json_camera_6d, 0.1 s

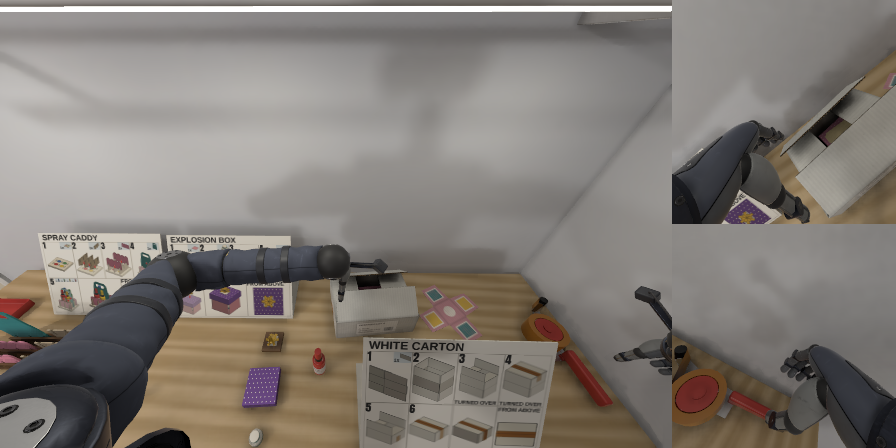R 711 315 527, 0 63 78, 100 0 0, 59, tips 15 10 124, 21 84 125, 4 83 125, -12 85 122, -27 86 109. L 18 166 663, 1 78 62, -9 62 -78, 96, tips 15 12 123, 21 -103 125, 4 -106 125, -13 -107 122, -28 -102 104. Base. Camera 1569, 0 -78 -63
{"right": {"position": [0.711, 0.315, 0.527], "rotation": [0.002, -0.776, 0.631, 1.000, 0.002, -0.001], "gripper": 0.059, "thumb": [0.015, 0.010, 0.124], "index": [0.021, 0.084, 0.125], "middle": [0.004, 0.083, 0.125], "ring": [-0.012, 0.085, 0.122], "little": [-0.027, 0.086, 0.109]}, "left": {"position": [0.018, 0.166, 0.663], "rotation": [0.996, 0.050, -0.072, -0.087, 0.621, -0.779], "gripper": 0.096, "thumb": [0.015, 0.012, 0.123], "index": [0.021, -0.103, 0.125], "middle": [0.004, -0.106, 0.125], "ring": [-0.013, -0.107, 0.122], "little": [-0.028, -0.102, 0.104]}, "base": [0.000, 0.000, 0.000]}

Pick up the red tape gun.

{"right": {"position": [0.710, 0.338, 0.546], "rotation": [0.002, -0.775, 0.631, 1.000, 0.002, -0.001], "gripper": 0.060, "thumb": [0.015, 0.009, 0.124], "index": [0.021, 0.084, 0.125], "middle": [0.004, 0.084, 0.125], "ring": [-0.012, 0.084, 0.122], "little": [-0.027, 0.086, 0.109]}, "left": {"position": [0.018, 0.166, 0.663], "rotation": [0.996, 0.050, -0.072, -0.087, 0.621, -0.779], "gripper": 0.096, "thumb": [0.015, 0.012, 0.123], "index": [0.021, -0.106, 0.124], "middle": [0.004, -0.107, 0.125], "ring": [-0.013, -0.107, 0.121], "little": [-0.028, -0.105, 0.102]}, "base": [0.000, 0.000, 0.000]}
